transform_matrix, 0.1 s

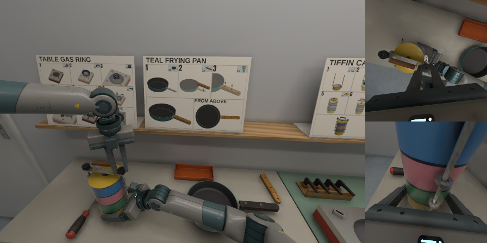R 538 344 26, 16 85 -49, 98 -19 0, 115. L 533 270 247, 0 0 -100, 39 -92 0, 26. Base. Head 5 28. Camera 147 11 663, 88 8 -47, 9 -100 0
right matrix: 0.092 0.983 0.161 0.538 0.485 -0.185 0.855 0.344 0.870 -0.001 -0.494 0.026; gripper: 0.115
left matrix: 0.922 0.388 0.004 0.533 0.388 -0.922 0.004 0.270 0.005 -0.002 -1.000 0.247; gripper: 0.026
base: 0.000 0.000 0.000
head: 0.088 0.490

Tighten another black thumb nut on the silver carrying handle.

right matrix: 0.094 0.983 0.158 0.538 0.489 -0.184 0.852 0.344 0.867 -0.002 -0.498 0.026; gripper: 0.105
left matrix: 0.981 -0.194 0.005 0.533 -0.194 -0.981 0.000 0.270 0.005 -0.001 -1.000 0.248; gripper: 0.000
